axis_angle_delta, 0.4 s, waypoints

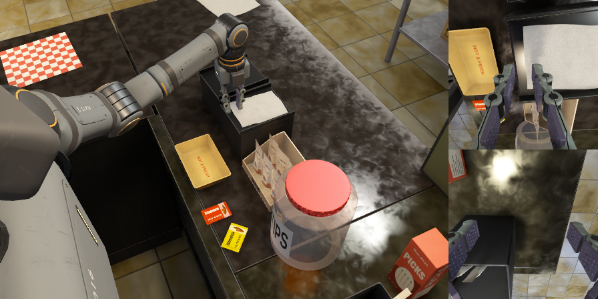R 641 -216 175, 0 0 -100, 0 -100 0, 106. L 520 512 168, 0 0 -100, 100 -6 0, 22. Camera 202 -228 937, 23 60 -77, 91 -40 -4

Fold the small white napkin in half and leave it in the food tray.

right position: 0.0 0.0 0.0; rotation: 0.69 -0.71 -0.16 0.1; gripper: 10.6
left position: 1.1 -0.3 -2.0; rotation: -0.01 0.16 0.99 3.3
